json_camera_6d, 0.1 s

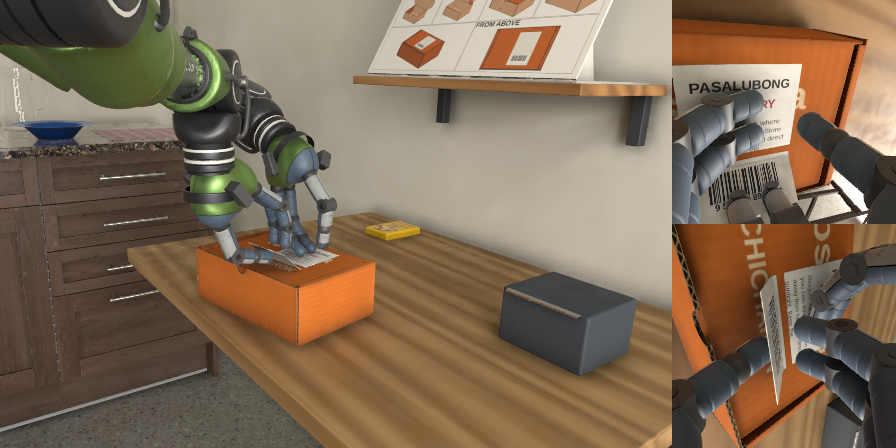R -88 29 761, 44 61 66, 54 -77 35, 13, tips 0 -16 145, 12 15 147, -12 14 147. L -32 23 796, 28 96 -3, 67 -22 -71, 20, tips 0 17 145, 12 -21 148, -12 -20 148. Base. Camera 1135, 3 -97 -26
{"right": {"position": [-0.088, 0.029, 0.761], "rotation": [-0.719, -0.198, 0.666, 0.537, -0.767, 0.352], "gripper": 0.013, "thumb": [0.000, -0.016, 0.145], "index": [0.012, 0.015, 0.147], "middle": [-0.012, 0.014, 0.147]}, "left": {"position": [-0.032, 0.023, 0.796], "rotation": [0.683, -0.182, 0.707, 0.674, -0.218, -0.706], "gripper": 0.020, "thumb": [0.000, 0.017, 0.145], "index": [0.012, -0.021, 0.148], "middle": [-0.012, -0.020, 0.148]}, "base": [0.000, 0.000, 0.000]}

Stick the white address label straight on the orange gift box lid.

{"right": {"position": [-0.090, 0.030, 0.759], "rotation": [-0.720, -0.198, 0.666, 0.537, -0.767, 0.352], "gripper": 0.013, "thumb": [0.000, -0.016, 0.146], "index": [0.012, 0.015, 0.147], "middle": [-0.012, 0.014, 0.147]}, "left": {"position": [-0.033, 0.024, 0.796], "rotation": [0.684, -0.181, 0.707, 0.673, -0.218, -0.707], "gripper": 0.020, "thumb": [0.000, 0.017, 0.145], "index": [0.012, -0.022, 0.148], "middle": [-0.012, -0.017, 0.147]}, "base": [0.000, 0.000, 0.000]}
